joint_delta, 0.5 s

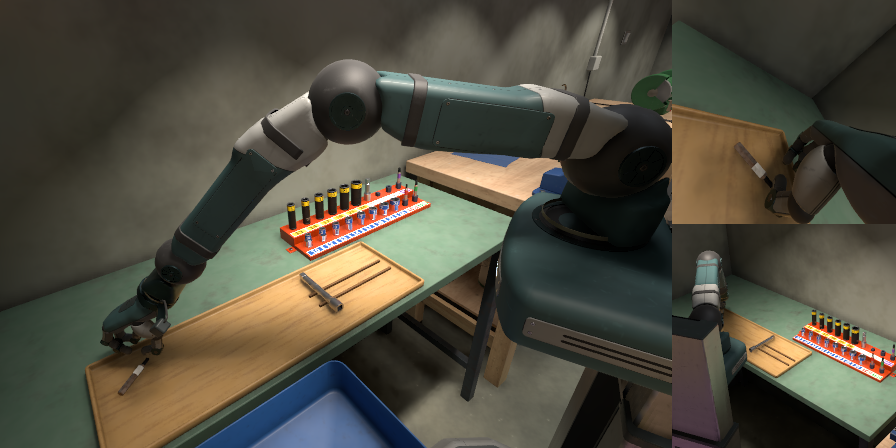R joints -27 73 65 3 0, 702 338 27, 5 2 -100, 89 45 5, 9, tips 17 29 105, 18 63 107, 6 43 73. Torso joints 758. Base. Camera 147 557 554, 44 -75 -49, -87 -49 -3

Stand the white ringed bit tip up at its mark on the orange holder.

R496502506488528501t500501500i500502501m500500500 B500500500
